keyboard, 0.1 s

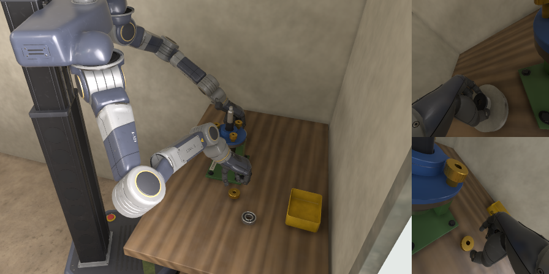R 119 749 793, 0 100 -1, 99 0 12, 32, tips 15 14 124, 15 79 125, 6 43 74, -10 40 66, -21 39 59. L 138 773 1137, 1 100 -1, -99 1 -11, 20, tips 17 -23 124, 17 -71 126, 6 -45 63, -10 -43 56, -22 -41 51. Base. Camera 821, 1 58 81, 100 -2 0

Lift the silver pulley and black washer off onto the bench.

L> r1 w1 z2 thumb 0 2 0 index 0 -2 0
